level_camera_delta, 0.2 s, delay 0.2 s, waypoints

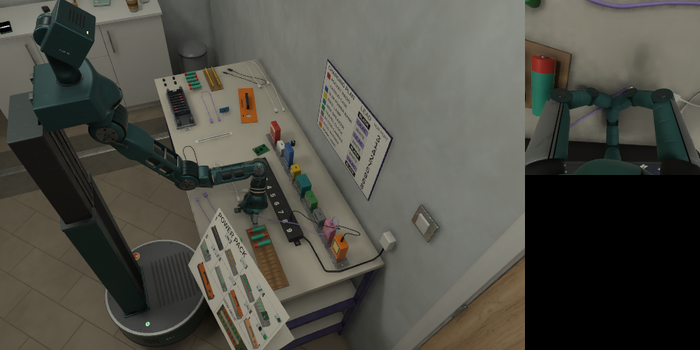R -29 1301 866, -15 99 6, -13 -8 99, 1, tips 0 -9 133, 6 4 128, -8 5 134. Base. Camera 1298, 1 77 64, 100 -1 0

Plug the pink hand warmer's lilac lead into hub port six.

R498481500500500501499t500513492i488493494m518490486 B500500500
